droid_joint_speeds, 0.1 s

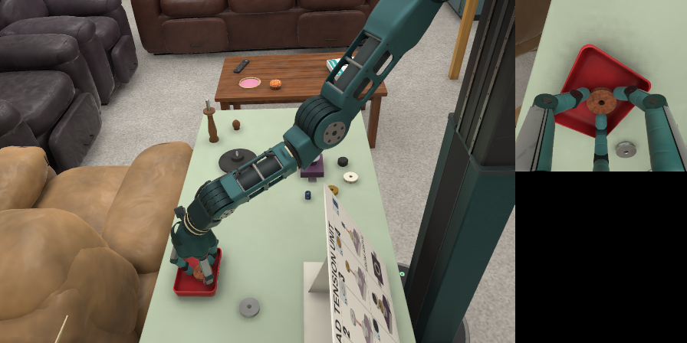R joints -29 36 39 -27 -42 -136, 566 230 21, 0 0 -100, -100 0 0, 43, tips 0 -29 153, 26 15 153, -27 15 153. Torso joints 813. Base. Camera 346 836 844, 8 -76 -65, -100 -4 -7

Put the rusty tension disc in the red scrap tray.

[0.00, -0.14, 0.54, 0.17, -0.36, -0.24, 0.68, 0.000, -0.011, 0.000, 0.000, 0.000, 0.000, 0.000, 0.000, 0.000, 0.000, 0.000, 0.000, 0.00]
